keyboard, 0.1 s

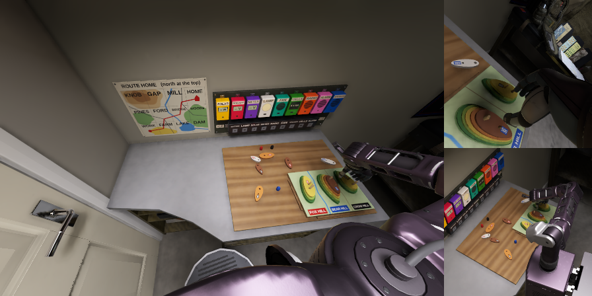R 529 549 314, 0 100 0, 99 0 13, 43, tips 12 12 104, 18 67 105, 3 67 105, -11 68 102, -23 69 92. Base. Head -17 50. Camera 685, 0 77 64, 100 0 0

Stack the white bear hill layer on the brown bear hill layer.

> d1 f1 B -4 -20 0.0
